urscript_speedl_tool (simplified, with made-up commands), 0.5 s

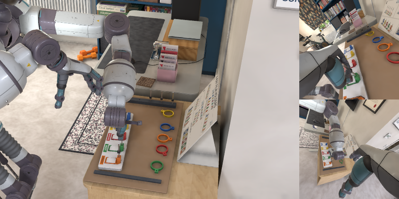R -216 706 1081, 0 100 0, 75 0 67, 119, tips 21 -14 152, 30 130 154, 6 130 155. L -94 1124 1398, 0 99 11, 7 11 -99, 0, tips 24 -46 132, 28 -67 135, 9 -56 79. Camera 1230, 2 55 84, 100 -3 0

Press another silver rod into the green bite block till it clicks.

right: speedl(in_tool([0.000, 0.000, 0.000, 0.00, 0.00, 0.00]), a=5)
right: rq_move(0)
right: set_thumb([0.000, 0.000, 0.000])
right: set_index([0.000, 0.000, 0.000])
right: set_middle([0.000, 0.000, 0.000])
left: speedl(in_tool([-0.001, 0.003, 0.024, 0.00, 0.00, 0.00]), a=5)
left: rq_move(255)
left: set_thumb([0.000, 0.000, 0.000])
left: set_index([0.000, 0.000, 0.000])
left: set_middle([0.000, 0.000, 0.000])
